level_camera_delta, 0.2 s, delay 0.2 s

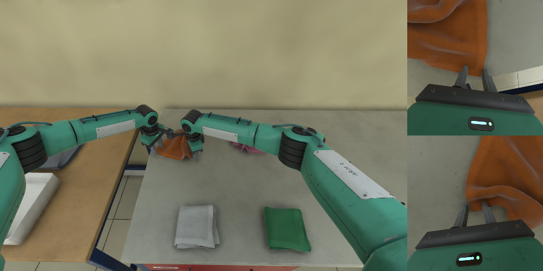R -44 664 523, -1 100 5, -34 -5 94, 34. L -217 663 555, 3 100 4, -49 5 -87, 34. Base. Head 0 46. Camera 1483, 0 72 69, 100 0 0

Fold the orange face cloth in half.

R500502500 L500502500 B500500500
